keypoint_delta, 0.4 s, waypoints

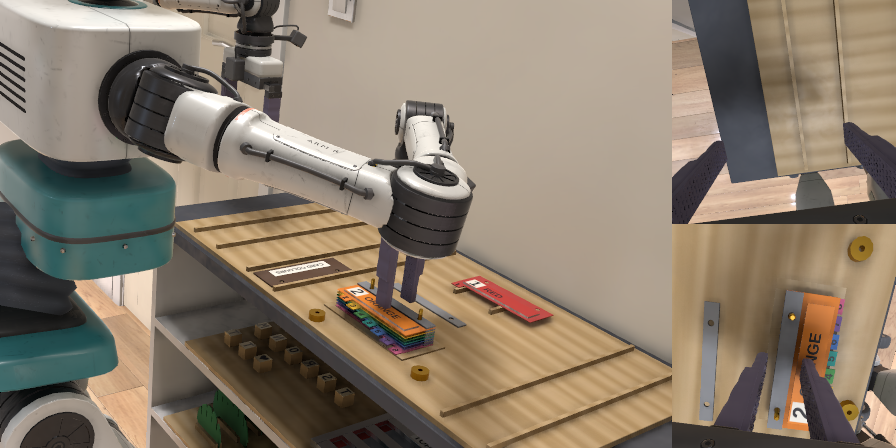R 149 543 1171, 0 100 0, -81 0 -59, 36. L -114 446 1537, 0 100 0, 59 0 -81, 128. Base. Camera 1399, 4 35 94, 99 -11 0

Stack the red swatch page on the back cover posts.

R508488504
